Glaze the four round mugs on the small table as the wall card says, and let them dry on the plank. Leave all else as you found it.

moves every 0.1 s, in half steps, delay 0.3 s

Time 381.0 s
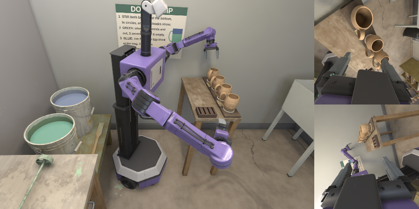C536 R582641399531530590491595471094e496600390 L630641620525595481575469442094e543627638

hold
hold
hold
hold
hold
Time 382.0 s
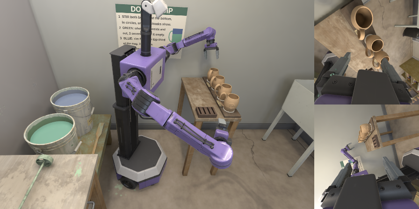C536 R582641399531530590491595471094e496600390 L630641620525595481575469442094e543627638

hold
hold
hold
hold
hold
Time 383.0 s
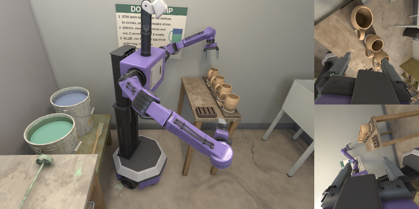C536 R582641399531530590491595471094e496600390 L630641620525595481575469442094e543627638

hold
hold
hold
hold
hold
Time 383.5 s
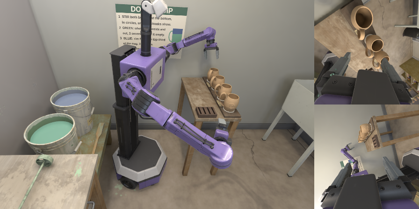C536 R582641399531530590491595471094e496600390 L630641620525595481575469442094e543627638

hold
hold
hold
hold
hold
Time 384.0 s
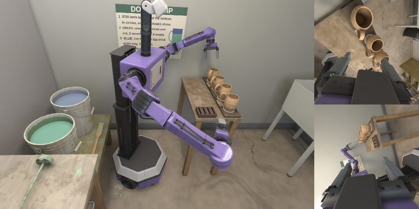C536 R582641399531530590491595471094e496600390 L630641620525595481575469442094e543627638

hold
hold
hold
hold
hold
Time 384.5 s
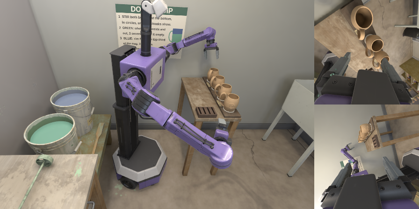C536 R582641399531530590491595471094e496600390 L630641620525595481575469442094e543627638

hold
hold
hold
hold
hold
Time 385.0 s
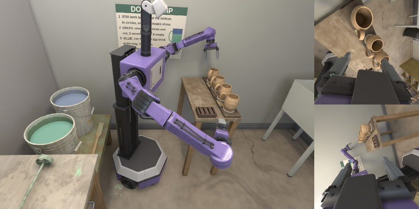C536 R582641399531530590491595471094e496600390 L630641620525595481575469442094e543627638

hold
hold
hold
hold
hold
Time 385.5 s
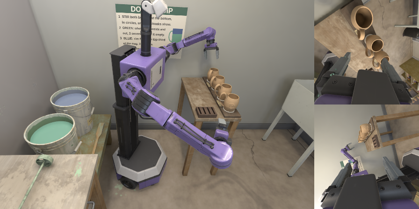C536 R582641399531530590491595471094e496600390 L630641620525595481575469442094e543627638

hold
hold
hold
hold
hold
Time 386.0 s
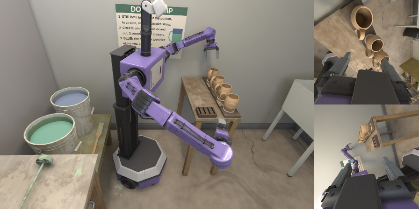C536 R582641399531530590491595471094e496600390 L630641620525595481575469442094e543627638

hold
hold
hold
hold
hold
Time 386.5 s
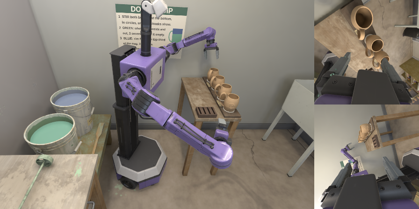C536 R582641399531530590491595471094e496600390 L630641620525595481575469442094e543627638

hold
hold
hold
hold
hold
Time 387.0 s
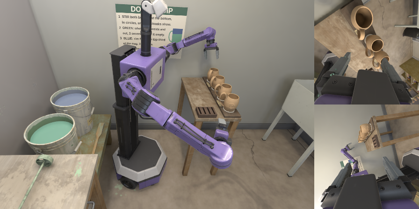C536 R582641399531530590491595471094e496600390 L630641620525595481575469442094e543627638

hold
hold
hold
hold
hold
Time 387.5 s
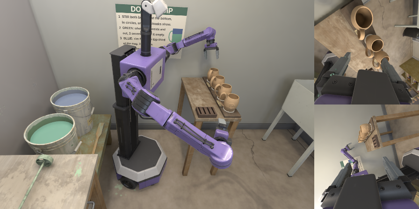C536 R582641399531530590491595471094e496600390 L630641620525595481575469442094e543627638

hold
hold
hold
hold
hold
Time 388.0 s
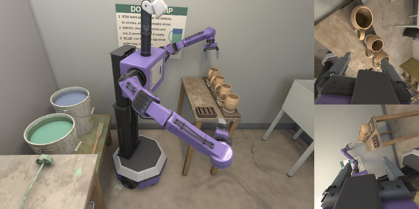C536 R582641399531530590491595471094e496600390 L630641620525595481575469442094e543627638

hold
hold
hold
hold
hold
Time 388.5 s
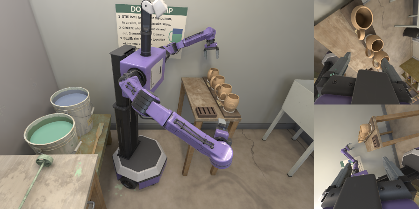C536 R582641399531530590491595471094e496600390 L630641620525595481575469442094e543627638

hold
hold
hold
hold
hold
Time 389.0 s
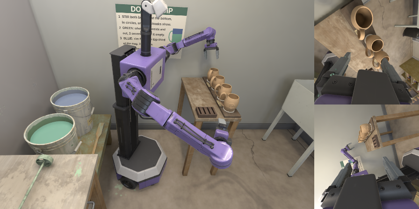C536 R582641399531530590491595471094e496600390 L630641620525595481575469442094e543627638

hold
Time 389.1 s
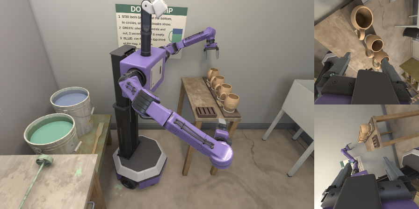C536 R582641399531530590491595471094e496600390 L630641620525595481575469442094e543627638

hold
hold
hold
hold
hold
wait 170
done
